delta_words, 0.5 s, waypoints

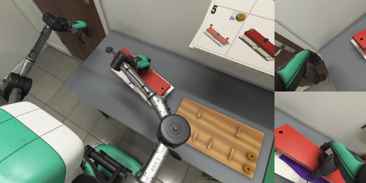R -54 696 467, 0 100 0, 72 0 70, 75, tips 16 1 126, 24 90 126, 6 90 125, -10 43 56, -22 42 51. L -347 640 657, -1 100 1, -52 1 -85, 38, tips 16 -20 125, 21 -73 125, 4 -73 125, -12 -74 122, -27 -76 109. Base. Camera 783, -9 89 44, 100 10 0

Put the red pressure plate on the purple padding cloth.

R down 7 near 1 close 15t500526500i500485500m500486499r500500499l501499501 L right 0 close 1t500500500i500500500m500500500r500500500l500500500
